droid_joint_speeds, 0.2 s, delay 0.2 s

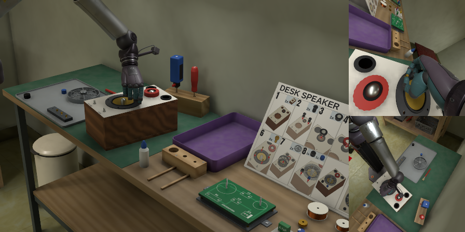R joints 12 65 -6 74 141 -58 -50, 540 -265 131, -3 -4 -100, -48 -88 5, 0, tips 17 34 106, 19 56 108, 6 43 72, -10 40 65, -21 39 58. Torso joints 887. Base. Camera -424 -1495 821, 62 66 -43, 73 -68 1

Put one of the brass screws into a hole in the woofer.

[0.00, -0.01, 0.00, 0.01, 0.00, 0.00, 0.00, 1.00, 0.000, 0.000, 0.000, 0.000, 0.000, 0.000, 0.000, 0.000, 0.000, 0.000, 0.000, 0.000, 0.000, 0.000, 0.000, 0.000, 0.000, 0.000, 0.00]
